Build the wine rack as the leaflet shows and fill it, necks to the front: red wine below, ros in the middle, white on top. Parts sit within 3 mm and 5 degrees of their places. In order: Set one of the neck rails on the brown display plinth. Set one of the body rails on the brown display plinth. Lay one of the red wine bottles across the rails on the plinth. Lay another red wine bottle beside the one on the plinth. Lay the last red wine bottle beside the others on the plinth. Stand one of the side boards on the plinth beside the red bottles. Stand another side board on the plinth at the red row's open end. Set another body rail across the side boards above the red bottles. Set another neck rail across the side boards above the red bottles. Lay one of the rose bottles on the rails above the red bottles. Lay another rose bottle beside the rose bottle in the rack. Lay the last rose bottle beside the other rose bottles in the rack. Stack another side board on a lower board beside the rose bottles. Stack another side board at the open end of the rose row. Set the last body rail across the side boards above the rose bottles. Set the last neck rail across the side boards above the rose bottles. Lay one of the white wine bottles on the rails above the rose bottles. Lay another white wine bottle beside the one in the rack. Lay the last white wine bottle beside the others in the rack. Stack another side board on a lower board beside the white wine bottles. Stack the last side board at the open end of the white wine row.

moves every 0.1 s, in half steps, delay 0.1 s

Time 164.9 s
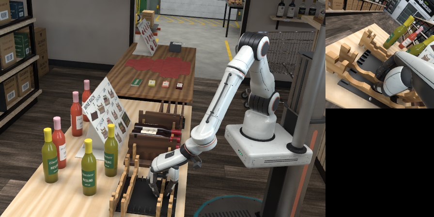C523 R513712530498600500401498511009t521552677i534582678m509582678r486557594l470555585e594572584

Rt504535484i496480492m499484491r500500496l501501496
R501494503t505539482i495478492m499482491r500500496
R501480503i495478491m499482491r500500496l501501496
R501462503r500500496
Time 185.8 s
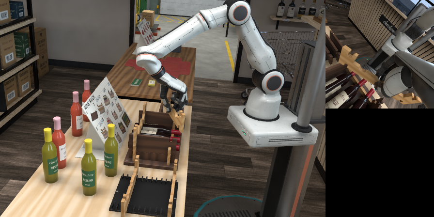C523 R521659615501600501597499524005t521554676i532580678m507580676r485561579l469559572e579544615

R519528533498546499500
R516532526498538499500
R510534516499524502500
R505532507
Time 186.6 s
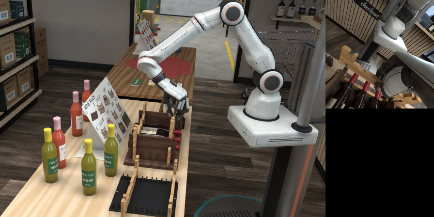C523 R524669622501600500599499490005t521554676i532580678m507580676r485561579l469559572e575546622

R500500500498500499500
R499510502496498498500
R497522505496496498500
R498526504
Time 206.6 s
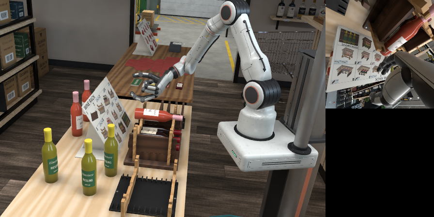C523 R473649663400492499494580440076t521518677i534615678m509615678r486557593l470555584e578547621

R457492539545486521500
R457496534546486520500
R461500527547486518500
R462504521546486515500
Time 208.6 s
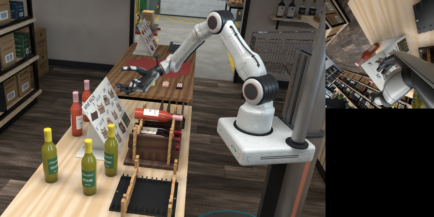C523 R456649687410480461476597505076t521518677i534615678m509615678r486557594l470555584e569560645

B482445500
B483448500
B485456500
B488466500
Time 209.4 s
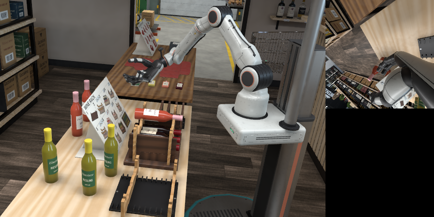C523 R461649724411480460476597505076t521518677i534615678m509615678r486557594l470555584e574560680

hold
hold
hold
hold
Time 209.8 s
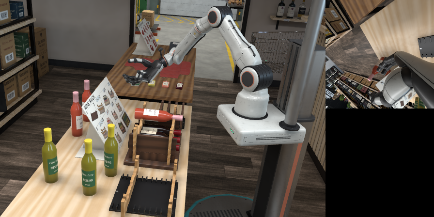C523 R460649723410480460476597505076t521518677i534615678m509615678r486557594l470555584e574561680

R494506499508496502500
R483514498517494507500
R471524499528490510500
R462530499536486512500
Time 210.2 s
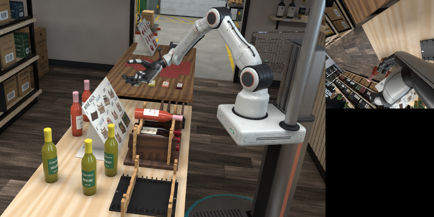C523 R459651723412480457473596511076t521518677i534615678m509615678r486557594l470555584e572563681

R456534498542484515500
R454538497545484517500
R453538496548484516500
R454538494548484516500
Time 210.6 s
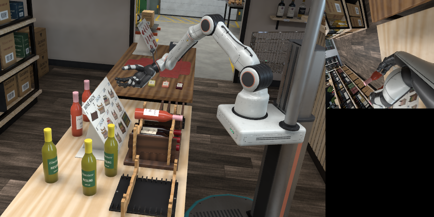C523 R450659722421487440460585535076t521518677i534615678m509615678r486557594l470555584e566573685

R454536494547486518500
R455536495547486518500
R455536492547486518500
R455536490547488518500
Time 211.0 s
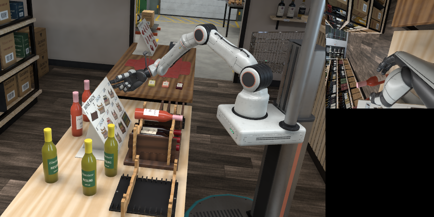C523 R439669720431502427443561555076t521518677i534615678m509615678r486557594l470555584e559586687

R456536489548488516500
R455534488548488516500
R456534489547488518500
R460534486544488519500
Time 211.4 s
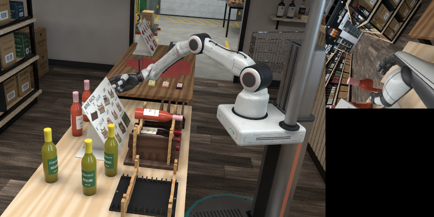C523 R430678718439521423430531564076t521518677i534615678m509615678r486557594l470555584e553598686

R463532481539490516500
R466526478531494514500
R470518475518498509500
R479512476
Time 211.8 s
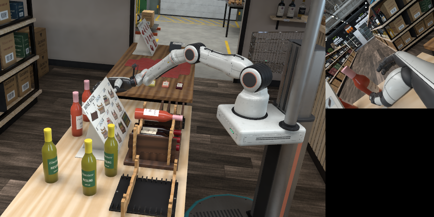C523 R421687715443536426421503562076t521518677i534615678m509615678r486557594l470555584e549610685

R489504483502502501500
hold
hold
hold
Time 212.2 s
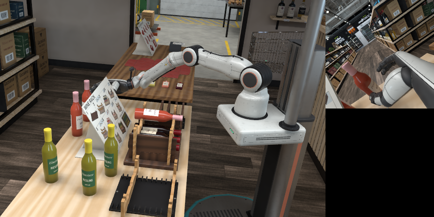C523 R418689711443538427422500562076t521518677i534615678m509615678r486557594l470555584e547612683

hold
R504498497
R497502489
R485508477
R477514466
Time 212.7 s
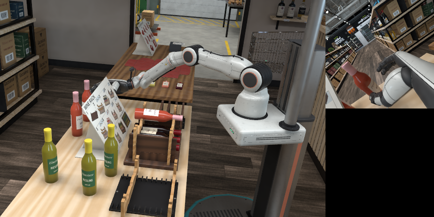C523 R418689711442538427422500562076t521518677i534615678m509615678r486557594l470555584e547612682

R475514462
R476512463
R477512466
R478514468t500501500
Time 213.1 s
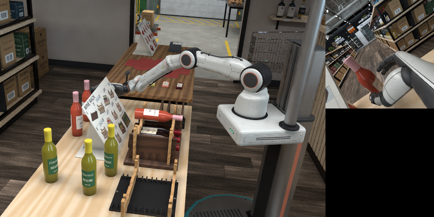C523 R412693703443538427421500562076t521518677i534615678m509615678r486557594l470555584e544615679

R482512475t501509499i499495499m500496499r499501499l500500499
R488506480t500502500i499498500m500498500r499501500l500500501
R496500491t500504500i500495500m500495500
R501496498t499503500i500496500m500496500r500500501
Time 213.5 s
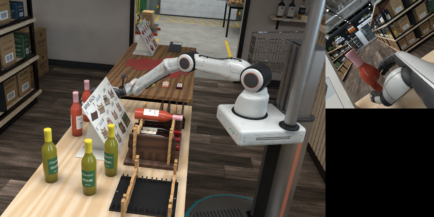C523 R408696698443538427421500562068t522523676i533612678m509613678r486557593l470555584e542618676

Ri500495500m500495500
Rt500504500i500495500m500495500
Rt500503500i500496500m500495500
Rt500503500i500495500m500495500
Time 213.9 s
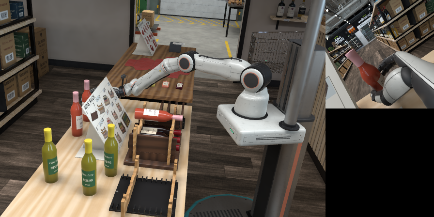C523 R407696698442538427422500562060t521526676i533607678m509608678r486557594l470555585e542618676

Rt500503500i500501500m500495500
Rt500499500i500501500m500501500
Rt501515498i499493499m500494498r500500498l501500498
R502498496t502530493i499484497m500486495r500500496l501500496
Rt504541488i498479495m500479493r500500496
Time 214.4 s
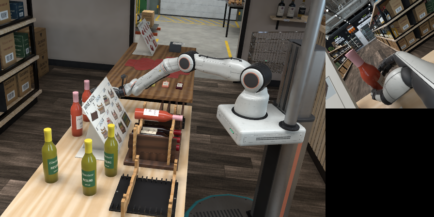C523 R407696698442538427422500562053t521530676i533604678m509604678r486557593l470555584e542618676

R501488498r500500496l501501496
R503470499t503540488i498478495m499479494r500500496l501501496
R496444498504498502500t504540488r500501496
R487420495514496503500r500501496l500501497
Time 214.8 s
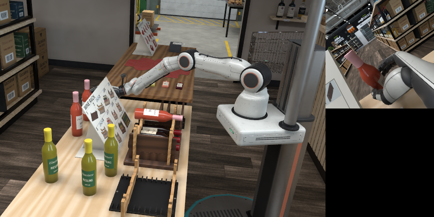C523 R407693697442538428422500562051t519531676i534602678m509603678r486557587l470556579e542616676

R475408492527490505500t507541487i498480495r500501496l500501497
R464404486539486507500
R464408483547482504500t508541487r500501496l500501497
R470410480549482505500
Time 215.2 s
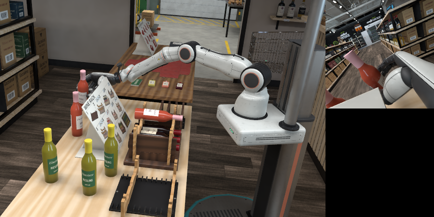C523 R401676696447553434417484554051t519531676i534602678m509603678r486558583l470558575e541605673

R483410476551480506500
R501414467549480505500r499502498l500501498
R521414459546478502500
R539416451546474499500
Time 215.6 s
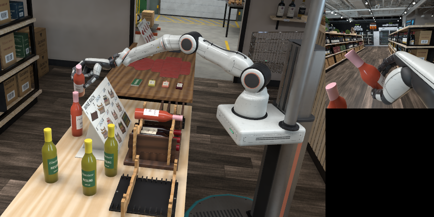C523 R398659691453574451412464530051t521530676i534602678m509603678r486559580l469559573e541592668

R556420441544470498500
R570426435542466497500
R581434432541464494500
R586438430541464494500
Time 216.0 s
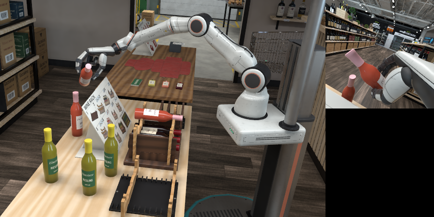C523 R411644679463588470408460497051t522530676i534602678m509602678r486560579l469559572e549568660

R587444428539464493500
R587452428539462493500
R587464433538462493500
R590476432539462491500
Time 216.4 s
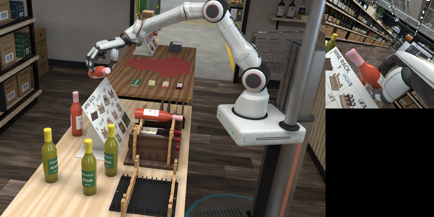C523 R430634665470595492413469461051t523530677i534602678m509602678r486560579l469559572e563549649

R591494434539462491500
R593512434537462490500
R596532433535462489500
R598546434533462488500t502542487r500502500
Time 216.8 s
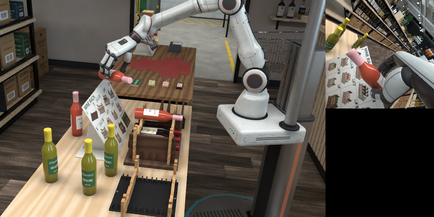C523 R450634652473596513427489432051t523530677i534602678m509602678r486560579l469559572e577538639

R599556435532462487500
R598558438530462486500
R599560439528462485500
R600558442527462487500
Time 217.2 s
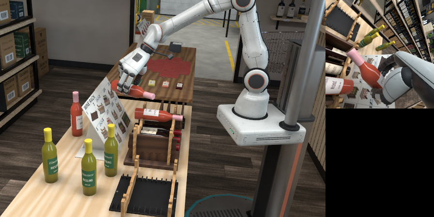C523 R471647639474592530450513415051t523530677i534603678m509602678r486562580l469559572e588533632

R604558444526460489500
R602556447525458491500
R591560455521462490500
R569562468515472492500t501541487
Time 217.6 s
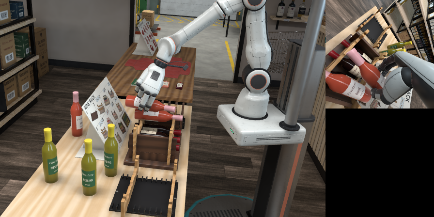C523 R492660627468586540479535409051t523531677i534603678m509602678r486562580l469559572e597530627

R541556483510482494500
R520546492
R505526498
R502508501
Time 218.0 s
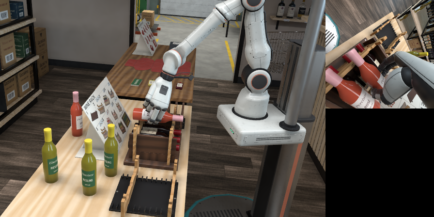C523 R500672624466584542490542410051t522531676i534603678m509602678r486562580l469559572e595531626

hold
hold
hold
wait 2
R504496502
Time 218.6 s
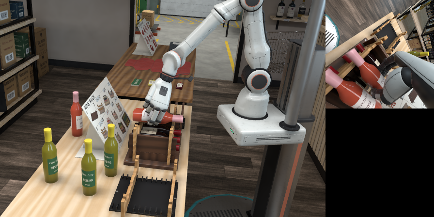C523 R500673624467585542490541409051t522531676i534603678m509602678r486562580l469559572e593531626

hold
hold
hold
R498504499501496503500
R496514498500494504500
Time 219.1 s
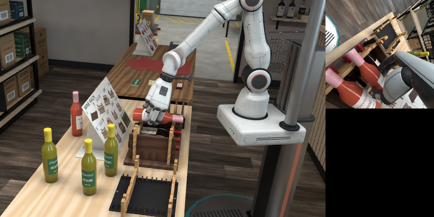C523 R500673624467585542490541409051t522531676i534603678m509602678r486562580l469559572e593531626

R498518499t501541487
R500516500
R502514501
R503512499
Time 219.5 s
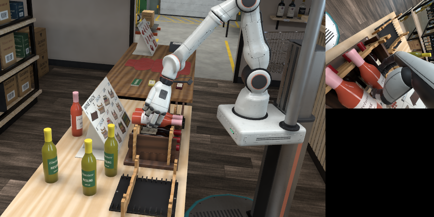C523 R499677624465584541492541409051t522531676i534603678m509603678r486562580l469559572e590532626

R503504499
hold
hold
R502500501t500521495i499489498m500490497
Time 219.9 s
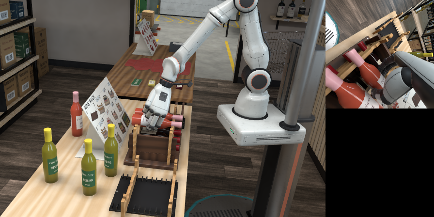C523 R499679624464584541492541409051t522531676i534603678m509602678r486562580l469559572e588532626

Rt501500500i500499500m500499500
Rt500499500i500501500m500501500
Rt500499500i500502500m500502500
Rt500499500i500502500m500502500
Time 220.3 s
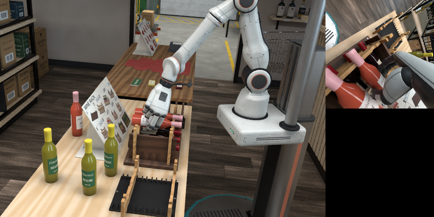C523 R499680624464584541492541409055t522528677i534604678m509604678r486562580l469559572e588532626

Rt500498500i500503500m500502500
Rt500492500i500507500m500506500r500497504l501498505
Rt499494500i500505500m500505500r500498504
Rt499497500i500502500r500497509l501497508
Rr500499506l500499505
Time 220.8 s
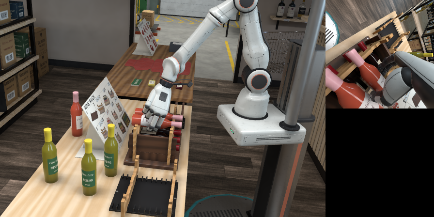C523 R499680624464584541492541409066t522523677i534611678m509610678r486559584l469557576e588532626

R501490498r500499503l500500504
R500474491r500500503l501500502
R499460484t500505500i500495500m500494500r500499505l501499504
R499454479t500511500i500490500
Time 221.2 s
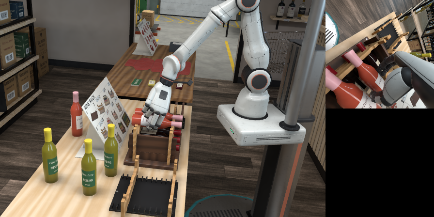C523 R499676622464584541492541409067t521522677i534610678m509610678r486558590l469556582e590532626

R489454487496508498500t500505500i500495500m500494500
R472456501490520497500t500504500i500495500m500494500
R455456517481532497500t500499500i500499500m500499500
R442460529476540494500t501508498i499495499m500496498r500500499l500500499
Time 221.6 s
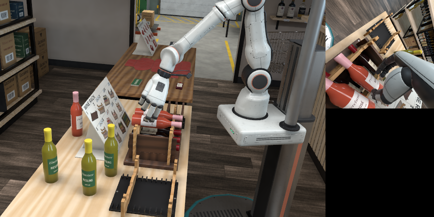C523 R495666621469586540483536408051t521530677i534602678m509602678r486557593l470555585e595531625

R434462536473544495500t500501500i500499500m500499500r500500501l501500500
R431464536473544495500t500504500i500498500m500497500r499500500
R431464538472544497500t500510498i500495499m500494498r500501497l501501497
R428466539470544498500t500502500i500499500m500499500r499500500l500501500
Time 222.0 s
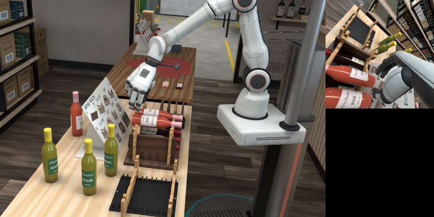C523 R481658627485595528454519413045t522534676i534599678m509599678r486557593l470555584e588533628

R428468539470544498500t500497501i500502501m500502501r500500501l500500501
R429470542472544497500i500504501
R430470543471542499500m500502500
R430468543471542499500
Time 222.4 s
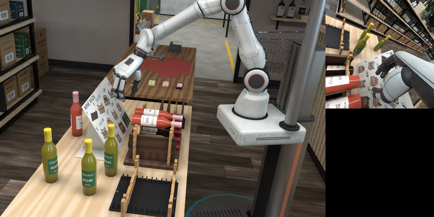C523 R465652635496600509427503431045t522533677i534600678m509600678r486557594l470556585e578537634

R430468547471542499500
R429470549470542500500
R425470549469542499500
R422470550467542499500
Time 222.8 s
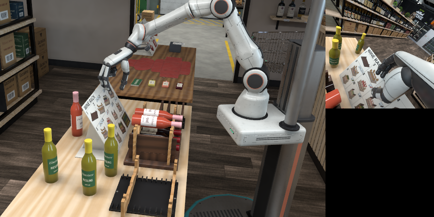C523 R449645645498599486409492459046t522533677i534600678m509600678r486557594l470555585e569542640

R419474552466540500500
R418478554466538500500
R415486555464538499500
R418498554462538499500
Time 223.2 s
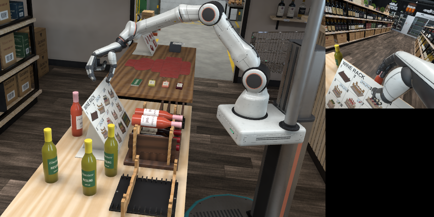C523 R430640655493592461401489491046t522533677i534600678m509600678r486557594l470555585e559552648

R423512552462536499500
R429526553463536497500
R439540543466534496500
R449550528472530497500
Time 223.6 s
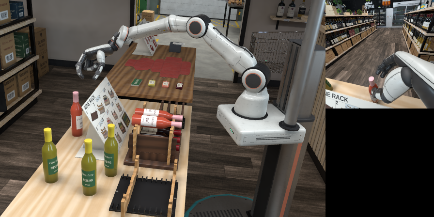C523 R413643666485578439402496519046t522533677i534600678m509600678r486557594l470555585e547569658

R464546508482522500500
R481534488493512501500
R494520481
R499508488
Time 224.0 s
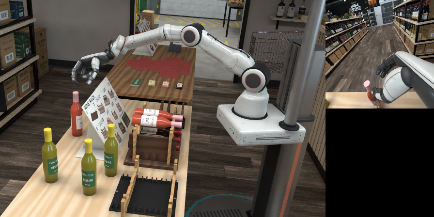C523 R406652667479570432405501531046t522533677i534600678m509600678r486557594l470555585e542580660

hold
hold
hold
R502498496
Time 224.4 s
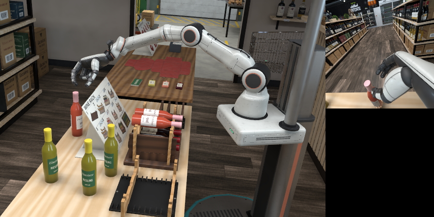C523 R405652666478571433405500532046t522533677i534600678m509600678r486557594l470555585e542580660

hold
R503496495
hold
hold
